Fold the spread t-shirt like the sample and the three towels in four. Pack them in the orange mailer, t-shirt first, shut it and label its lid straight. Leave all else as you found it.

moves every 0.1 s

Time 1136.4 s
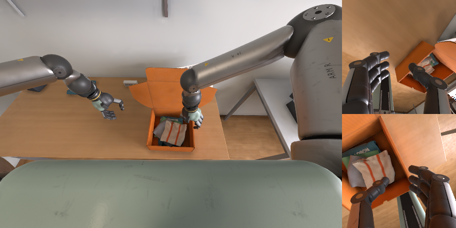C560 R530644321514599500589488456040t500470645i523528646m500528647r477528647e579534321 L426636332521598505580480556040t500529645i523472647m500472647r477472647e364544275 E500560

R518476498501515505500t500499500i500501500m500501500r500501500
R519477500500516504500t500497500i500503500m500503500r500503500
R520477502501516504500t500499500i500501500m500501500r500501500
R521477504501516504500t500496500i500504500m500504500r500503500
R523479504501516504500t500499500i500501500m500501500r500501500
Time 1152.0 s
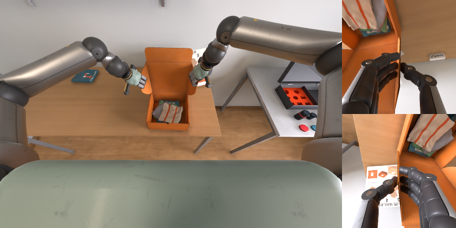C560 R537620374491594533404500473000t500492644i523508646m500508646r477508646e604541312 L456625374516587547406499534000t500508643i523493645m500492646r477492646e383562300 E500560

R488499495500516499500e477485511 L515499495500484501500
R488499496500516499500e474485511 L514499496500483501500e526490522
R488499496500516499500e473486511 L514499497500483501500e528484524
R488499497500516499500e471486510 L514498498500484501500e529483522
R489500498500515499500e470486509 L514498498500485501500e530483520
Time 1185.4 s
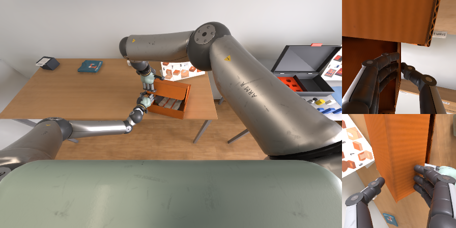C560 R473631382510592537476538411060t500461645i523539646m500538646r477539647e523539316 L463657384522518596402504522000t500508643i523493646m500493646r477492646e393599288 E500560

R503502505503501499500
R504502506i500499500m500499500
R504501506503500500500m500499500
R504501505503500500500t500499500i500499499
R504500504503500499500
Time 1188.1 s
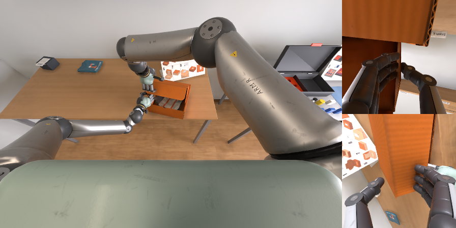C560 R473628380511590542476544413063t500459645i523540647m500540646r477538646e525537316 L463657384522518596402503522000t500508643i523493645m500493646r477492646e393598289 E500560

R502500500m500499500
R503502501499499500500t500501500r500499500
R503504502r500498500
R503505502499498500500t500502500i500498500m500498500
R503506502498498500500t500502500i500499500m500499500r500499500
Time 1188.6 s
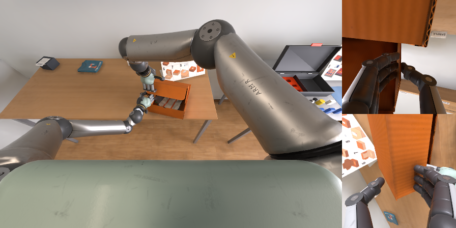C560 R474630381510591540478542412061t500460645i523538646m500539646r477538646e525538317 L463657384522518596402503522000t500508643i523493645m500493646r477492646e393598289 E500560

R503506503497499501500t500508499i500496500m500496500r500496500
R502505502496499501500t500516497i500491499m500492499r500492499
R502504502496500502500t500513498i500493500r500493500
R502503502496500502500t500504500i500497500m500497500r500498500
R502503501496500501500t500496501i500500501m500501500r500501500
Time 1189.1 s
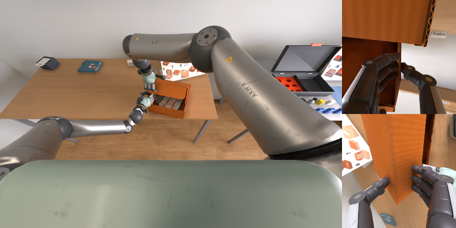C560 R474632383508594533478534409046t500471643i523535646m500534646r477534646e524541317 L463657384522518596402503522000t500508643i523493645m500493646r477492646e393598289 E500560

R502503500497500501500
R501502499498500501500
Rm500501500r500501500
R501501498
Rt500504500i500496500m500496500r500496500
hold
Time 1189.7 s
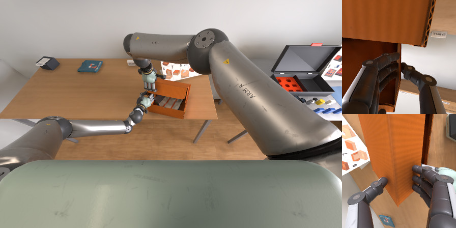C560 R474633383507595530477531408050t500467644i523535646m500535646r477535646e523542316 L463657384522518596402503522000t500508643i523494645m500493646r477492646e393598289 E500560

hold
Rr500498500
Lt500484492i500508497m500509496r500509496
Rm500498500 Lt500495498i500503499m500503499r500503499
Lt500501500i500499500m500499500r500499500
hold
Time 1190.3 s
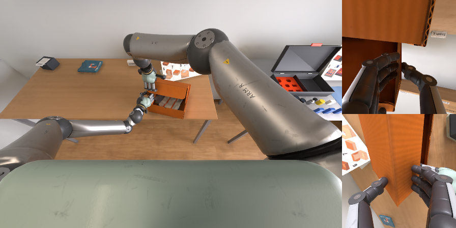C560 R474633383507595530477531408048t500468644i523534646m500534646r477534646e524542316 L463657384522518596402503522000t500509644i523493646m500492646r477491646e393598289 E500560

Li500499500m500499500r500499500
Lt500500499i500499500m500499500
Li500499500r500499500
Lt500502499i500496500m500497500r500497500
Lt500502499
Lt500502499
Rt500504500i500496500m500497500r500497500 Li500499500
Lt500504501i500496500m500495500r500496500
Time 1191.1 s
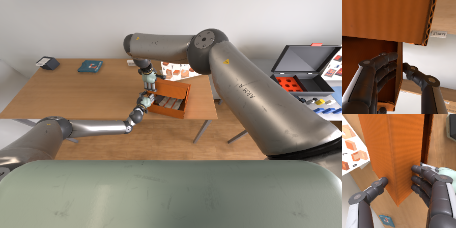C560 R474633383507595530477531408048t500468644i523534647m500534646r477533646e523542316 L463657384522518596402504522007t500513643i523489646m500489646r477488646e393598289 E500560

Lt500505501i500495500m500495500r500496500
Rt500504499m500497500 Li500495501
Lt500503501m500497500r500498500
L500499499t500505501i500496501m500496500r500496500
L500499498t500503501m500497500r500497500
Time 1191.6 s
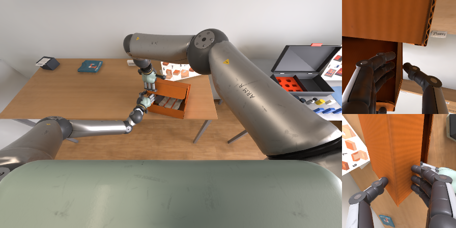C560 R474633383507595530477531408047t500468645i523533647m500533646r477533646e523542316 L463657384522518596402504522017t500518644i523484646m500484646r477484646e393598289 E500560

L499499495t500506500i500495500m500495500r500495500
L498499492t500502500i500498500m500498500r500498500
L496498484t500505500i500496500m500496500r500496500
L494498476i500496500m500497500r500496500
L492498473m500497500
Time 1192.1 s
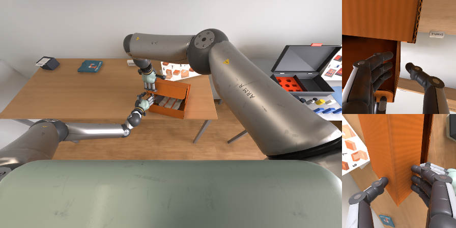C560 R474633383507595530477531408047t500468644i523533647m500533647r477533646e523542316 L460657377522518596402504521028t500524645i523478647m500478646r477478646e389598285 E500560

L492497474i500498500
L491498477
L489497480e490495492
L488497484
L485496488
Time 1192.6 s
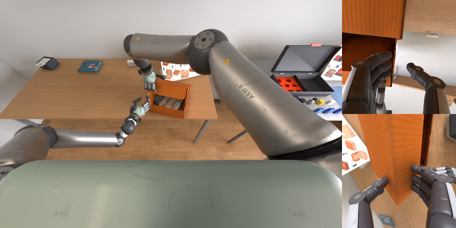C560 R474633383507595530477531408047t500468644i523533647m500533647r477533646e523542317 L454656366522518596402503521031t500525645i523476647m500476646r477476646e383596280 E500560

L483495490
L480494492
L479493494
L479493497
L483494499
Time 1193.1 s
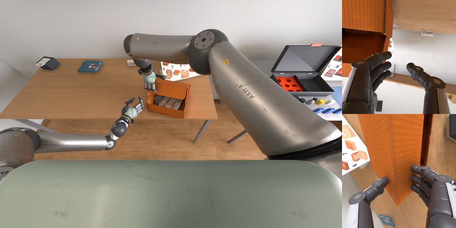C560 R474633383507595530477531408047t500468644i523533647m500533647r477533646e524542317 L443653363522518596402504521031t500525645i523476647m500476646r477476646e375590274 E500560

L489495500
L494497500
hold
hold
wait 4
L502499499
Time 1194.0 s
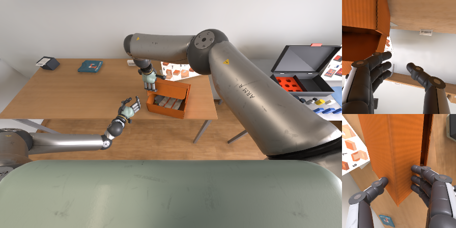C560 R474633383507595530477531408047t500468644i523533647m500533647r477533646e524542317 L440652363522518596402504521031t500525645i523476647m500476646r477476646e374589273 E500560

hold
hold
hold
R501502497501500500500
R501505495503500499500
R500508493505500499500
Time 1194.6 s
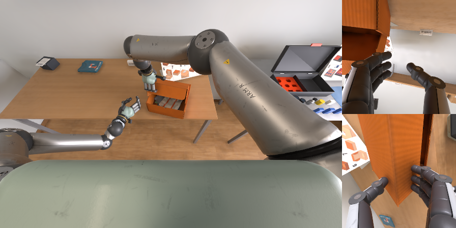C560 R474634382508594532477533408047t500468644i523533647m500533647r477533646e524543317 L440652363522518596402504521031t500525645i523476647m500476646r477476646e374589273 E500560

R500509492506500499500t500505499i500496499m500497499
R500511491506500499500
R500513490507500498500
R500514490508500498500i500496500m500497500e499515500 Le500500500
R500514491508500498500e498517500 Le501498504
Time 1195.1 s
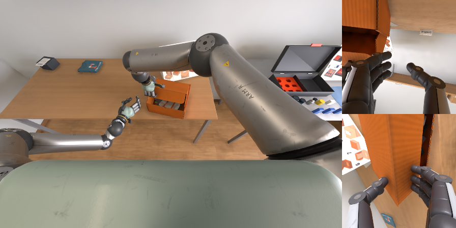C560 R473641378511589544478545413046t500468644i523533646m500532646r477532646e525546317 L440652363522518596402504521031t500525645i523476647m500476646r477476646e374589273 E500560

R500515491508500498500
R500515491508499498500
R500514492508500498500e495518497
R500513493507500498500r500498500e496519497 L501499499
R500511494506500499500e496516497
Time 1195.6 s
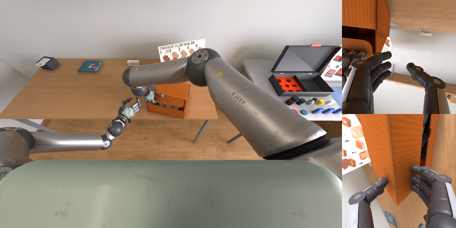C560 R472649374514582556480557420046t500468644i523532647m500532646r477532646e524554317 L440652363522518596402504521031t500525645i523476647m500476646r477476646e374588274 E500560

R500509496505500499500e497515497
R500506497503500499500e497512497
R501504497503500500500e498509498
R501502498502500500500
hold
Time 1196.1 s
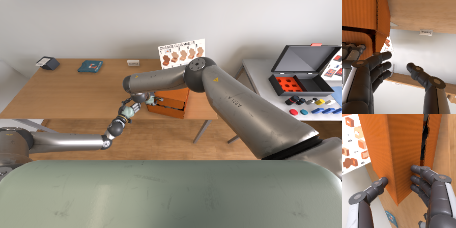C560 R472652373515578560481562424046t500468644i523532647m500532646r477532646e523559316 L440652363522518596402504521031t500525645i523476647m500476646r477476646e374588274 E500560

Rr500498500
hold
R502500499 L500499499
R501502498502500500500 L496498500
R501505498503500499500e497510497 L492497501
R500508497504500499500e497515496 L488496502
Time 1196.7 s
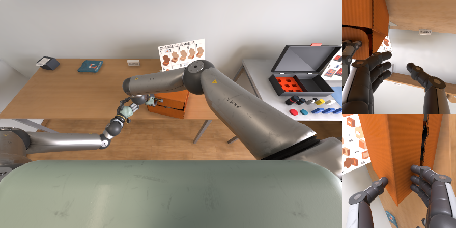C560 R472654373516576563482564426046t500468644i523532647m500532646r477532647e522560315 L437651364522518596402503521031t500525645i523476647m500476646r477476646e373587273 E500560

R500508497505500499500e498515496 L486496503
R500509497505499499500e498514496 L485496504
R501509497504500499500e496513495 L484496503
R501507497504500499500t500504500r500499500e497514495 L485496503
R501505497t500503500i500498500m500499500e499510497 L485496503
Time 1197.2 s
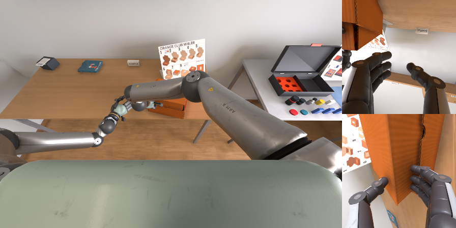C560 R472658372517571568483570431046t500468644i523532647m500532646r477532647e522568313 L429650366522518596402504522031t500525645i523476647m500476646r477476646e370583271 E500560

R501503497499500501500t500501500i500499500e502507499 L486496503
R501501497496500502500t500500499i500501500m500501500r500501500e504504501 L487496502
R501500497493500502500 L488496502
R501500497492500502500 L490497502
R500499497491500502500t500501500i500501500m500501500r500501500 L492497501
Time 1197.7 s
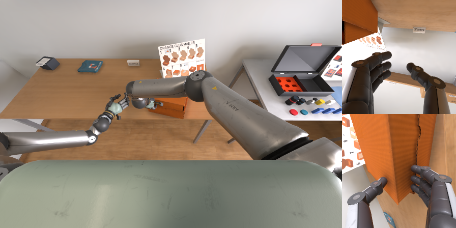C560 R471660371515577562481563425049t500466644i523533647m500532646r477532647e524569314 L421649368522518596402504521031t500525645i523476647m500476646r477476646e367579268 E500560

R500499496491499502500t500499500i500502500m500502500r500502500 L494498500
R500500495491499503500t500498500i500503500m500503500r500503500 L496498500
R500502495492500502500t500499500i500502500m500502500r500502500 L498498500
R500503495493500502500t500497500i500504500m500504500r500504500
R500504495494500502500i500502500m500502500r500502500
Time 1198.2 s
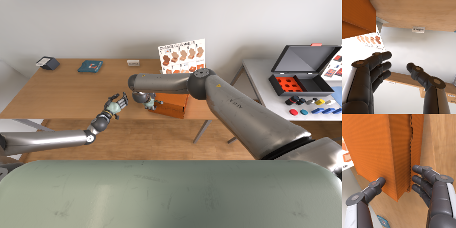C560 R471661368512587548479549415057t500461645i523536647m500536646r477536647e527568316 L419648368522518596402504522031t500525645i523476647m500476646r477476646e366578268 E500560

R501505496494500501500t500496500i500503500m500504500r500504500
R501506496495500501500m500502500r500502500
R501508496497500501500t500496501i500503500m500503500r500503500
R501510497
R501510497m500502500r500502500
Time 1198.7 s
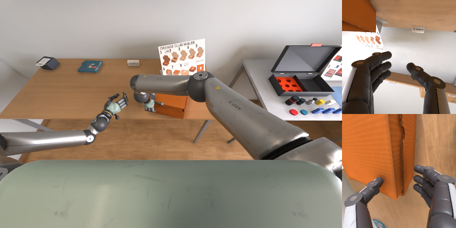C560 R470666367511590543479544413065t500457645i523539647m500539646r477539647e527570315 L419648368522518596402503522031t500525645i523476647m500476646r477476646e366578268 E500560

R501508497t500498500m500502500r500502500
R501507498t500499500i500501500
R501506498
hold
Rt500501500
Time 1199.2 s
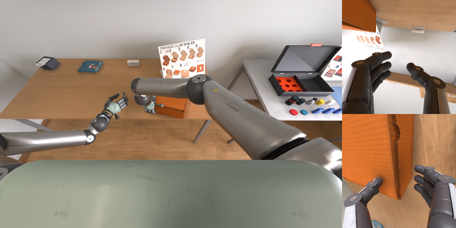C560 R470669366511590543479544413067t500456645i523540647m500540646r477540647e526572314 L419648368522518596402504522031t500525645i523476647m500476646r477476646e366578268 E500560

hold
Rt500502500
R501500499
R501501499t500502500
R501502499t500502500
R502502499t500503500
R502502498
